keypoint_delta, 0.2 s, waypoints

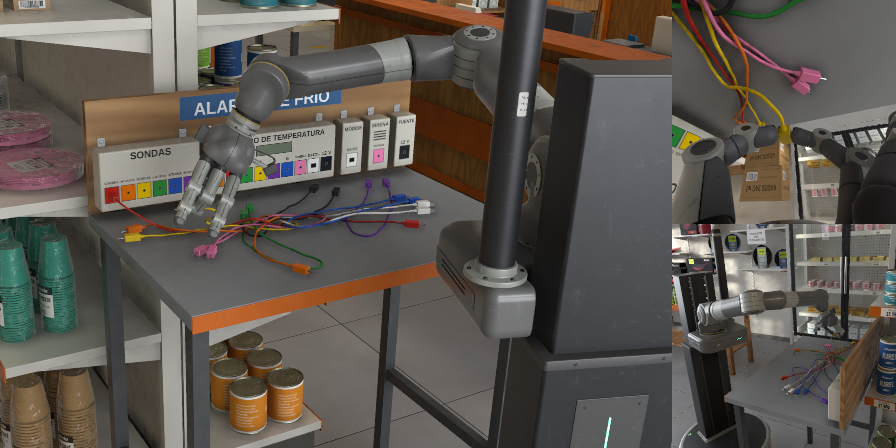R -244 607 1610, -48 87 -12, 17 -4 -99, 14, tips 0 -20 158, 30 127 155, 0 18 160, -30 116 165. Camera 687, 2 36 93, 100 -4 0

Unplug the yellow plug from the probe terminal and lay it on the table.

R435496553507500537487501546t500501499i500500500m500499500r500504498
